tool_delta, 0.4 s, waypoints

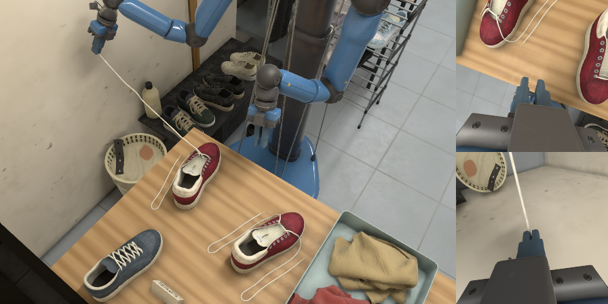R -487 1002 1209, -45 88 -16, -52 -40 -76, 3. L 126 1026 786, -5 90 -44, -89 16 43, 14. Base. Camera 2039, 1 81 59, 100 -2 0

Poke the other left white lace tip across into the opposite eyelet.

R504423504506501514497 L529612499483487496500 B500500500
